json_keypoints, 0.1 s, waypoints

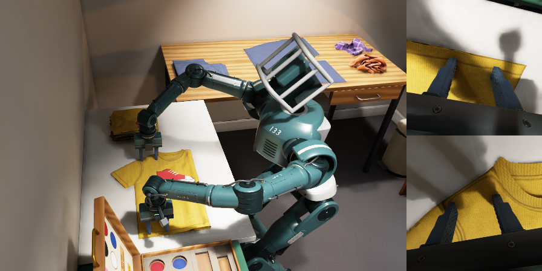R 563 -174 16, 2 1 -100, -100 6 -2, 50. L 584 201 15, -1 2 -100, 100 -6 -1, 50. Base. Camera 670 1024 1100, -22 -75 -63, -97 25 4
{"right": {"points": [560.9, -175.2, 135.9, 598.2, -176.3, 16.5, 527.9, -172.4, 15.3]}, "left": {"points": [585.1, 198.7, 134.9, 618.7, 199.2, 14.6, 549.2, 203.3, 15.3]}, "base": [0.0, 0.0, 0.000]}

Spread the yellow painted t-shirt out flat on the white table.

{"right": {"points": [560.9, -175.2, 133.0, 598.2, -176.3, 13.6, 527.9, -172.4, 12.4]}, "left": {"points": [584.1, 199.8, 131.4, 618.6, 199.5, 11.3, 549.0, 203.0, 11.5]}, "base": [-0.1, 0.0, 0.000]}
